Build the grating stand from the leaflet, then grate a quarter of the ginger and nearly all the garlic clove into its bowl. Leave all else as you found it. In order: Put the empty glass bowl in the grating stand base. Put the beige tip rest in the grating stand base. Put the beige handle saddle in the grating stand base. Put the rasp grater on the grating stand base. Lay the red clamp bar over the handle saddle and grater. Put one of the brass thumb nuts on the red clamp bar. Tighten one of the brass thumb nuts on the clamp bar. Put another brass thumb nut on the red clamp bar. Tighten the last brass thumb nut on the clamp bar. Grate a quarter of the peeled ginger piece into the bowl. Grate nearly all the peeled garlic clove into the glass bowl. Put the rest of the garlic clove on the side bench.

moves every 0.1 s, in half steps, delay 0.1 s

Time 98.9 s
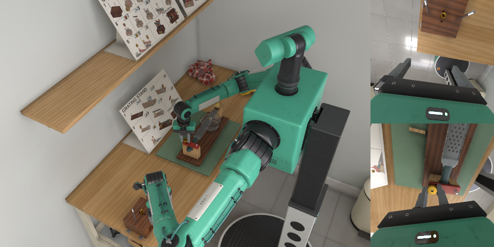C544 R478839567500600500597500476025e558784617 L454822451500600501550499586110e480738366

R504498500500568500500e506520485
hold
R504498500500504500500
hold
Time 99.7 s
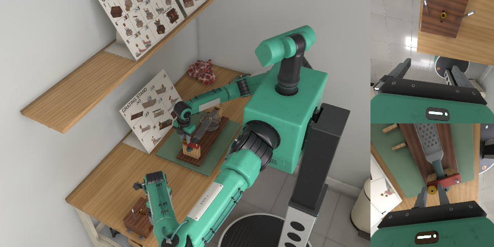C544 R478839567500600500580500440035e559788614 L454822451500600501550499586110e480738366

hold
R502500501500492500500
R502500501500454500500
R502498501500414500500
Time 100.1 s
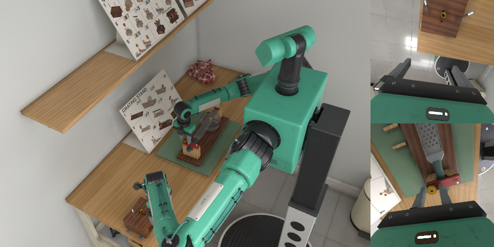C544 R478839567500600500583500445035e559788614 L454822451500600501550499586110e480738366

R502496501499392502500e485462524
R504498502499388502500
R504498502500388500500
R503498499498388499500e482464517
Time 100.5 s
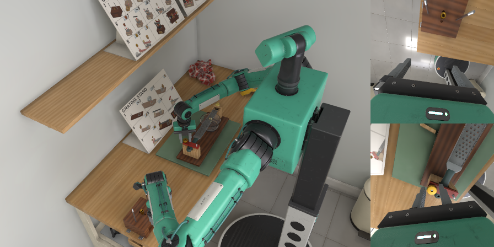C544 R478839567499600500600501508035e557781619 L454822451500600501550499586110e480738366

R502496501498388499500
R502498501500386500500
R502498501500386500500e483466511
R502498501500388500500
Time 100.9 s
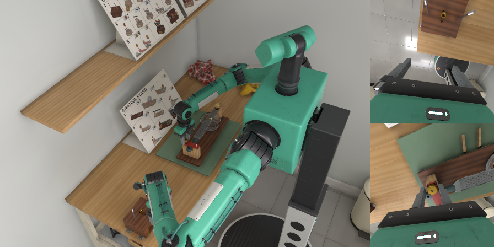C544 R478839567499600500553500585035e554774622 L454822451500600501550499586110e480738366

R502496501500388500500
R504498500498388499500e485468508
R502498501498388499500
R502498501500386500500
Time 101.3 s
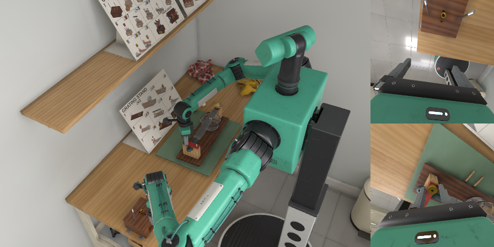C544 R478839567500600500474500597035e551767624 L454822451500600501550499586110e480738366

R503498499500386500500
R503496499500388500500e484470505
R504498500500388500500
R502498501499388502500
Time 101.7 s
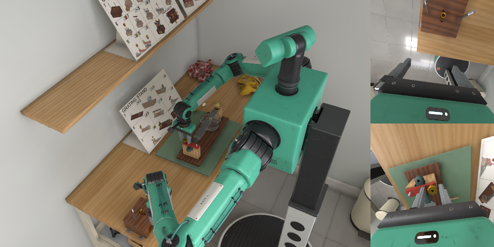C544 R478839567500600500411500546035e548762625 L454822451500600501550499586110e480738366

R502498501500386500500
R504498502500386500500e485474499
R502498501500388500500
R503498499498388499500
